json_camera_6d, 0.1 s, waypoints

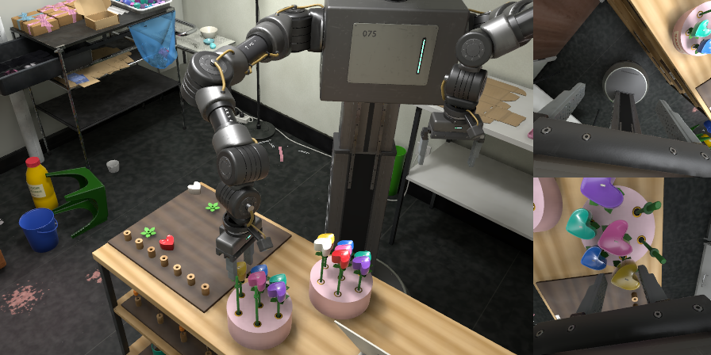R -60 206 1190, -1 80 60, -56 49 -66, 49. L 439 -43 1263, -1 80 60, -100 -5 6, 110. Camera 1043, 0 -80 -60
{"right": {"position": [-0.060, 0.206, 1.190], "rotation": [0.825, 0.343, -0.448, -0.565, 0.494, -0.661], "gripper": 0.049}, "left": {"position": [0.439, -0.043, 1.263], "rotation": [-0.074, 0.598, -0.798, -0.997, -0.048, 0.056], "gripper": 0.110}}

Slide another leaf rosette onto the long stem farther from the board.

{"right": {"position": [-0.060, 0.206, 1.190], "rotation": [0.825, 0.342, -0.450, -0.566, 0.488, -0.664], "gripper": 0.050}, "left": {"position": [0.439, -0.042, 1.262], "rotation": [-0.074, 0.599, -0.797, -0.997, -0.048, 0.056], "gripper": 0.110}}
